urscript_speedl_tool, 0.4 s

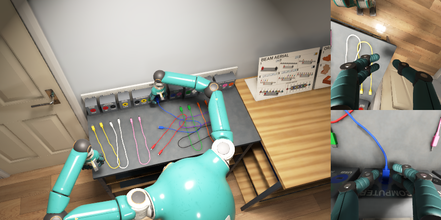R -20 1306 882, -5 100 1, -94 -4 -35, 27, tips 0 -23 145, 12 22 147, -12 21 147. L -335 1237 430, 0 100 1, -85 1 -53, 27, tips 0 23 146, 12 -21 147, -12 -21 147. Base. Camera 1384, 2 85 53, 100 -2 0

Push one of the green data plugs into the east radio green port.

speedl(in_tool([0.074, -0.073, -0.114, 0.00, -0.01, 0.04]), a=5) # right
rq_move(204) # right
set_thumb([0.000, 0.002, -0.001]) # right
set_index([0.000, 0.000, 0.000]) # right
set_middle([0.000, 0.000, 0.000]) # right
speedl(in_tool([0.000, 0.000, 0.000, 0.00, 0.00, 0.00]), a=5) # left
rq_move(201) # left
set_thumb([0.000, 0.000, 0.000]) # left
set_index([0.000, 0.000, 0.000]) # left
set_middle([0.000, 0.000, 0.000]) # left
set_base([0.000, 0.000, 0.000])
